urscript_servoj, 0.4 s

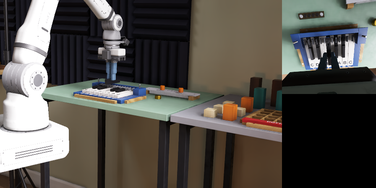R joints -16 17 111 0 53 1, 507 126 861, -1 0 -100, 25 -97 0, 11. Torso joints 337. Base. Camera -552 -1255 1119, 65 73 -18, 75 -66 3
servoj([-0.2758, 0.2884, 1.9384, -0.0029, 0.9226, 0.0252])
rq_move(229)
set_torso([0.337])
set_base([0.000, 0.000, 0.0000])

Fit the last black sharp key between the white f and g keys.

servoj([-0.2744, 0.3035, 1.9508, -0.0005, 0.8943, 0.0306])
rq_move(236)
